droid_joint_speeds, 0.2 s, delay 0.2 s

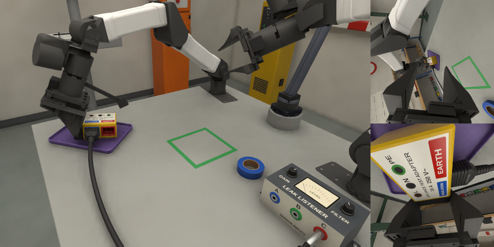R joints 16 56 42 58 100 24, 596 -162 888, 43 -6 -90, 18 98 2, 64. L joints 76 -18 126 17 118 96, 193 -72 1054, 63 -59 -50, -21 49 -85, 60. Camera 578 476 1232, -38 -78 -50, -91 42 2

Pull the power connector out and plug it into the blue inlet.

[0.00, 0.00, 0.07, -0.08, 0.00, 0.00, 0.28, 0.00, 0.00, 0.00, 0.00, 0.00, 0.00, 0.20]
